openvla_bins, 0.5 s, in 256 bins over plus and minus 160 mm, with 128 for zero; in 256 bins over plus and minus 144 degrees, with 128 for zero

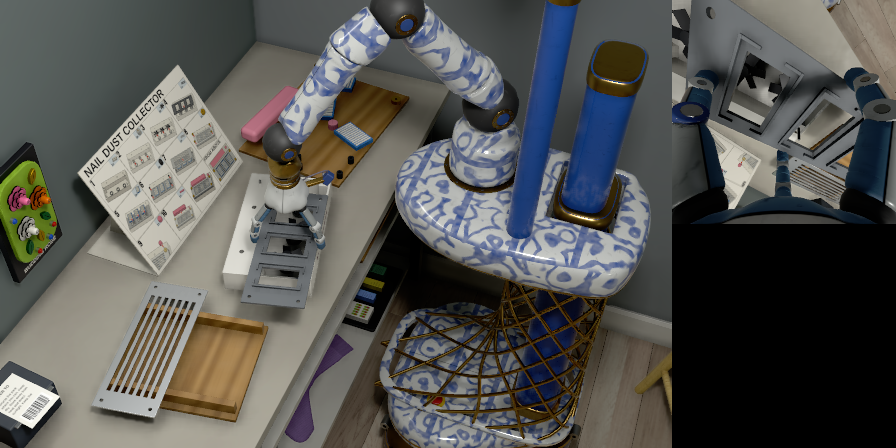R -97 6 1874, 1 63 77, -14 77 -63, 142, tips 0 -84 146, 71 35 146, -66 35 147. Base. Camera 1462, -1 -71 -71

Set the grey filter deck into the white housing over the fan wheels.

165 77 186 128 127 128 229 128 128 128 128 128 128 128 128 128 128 128 128
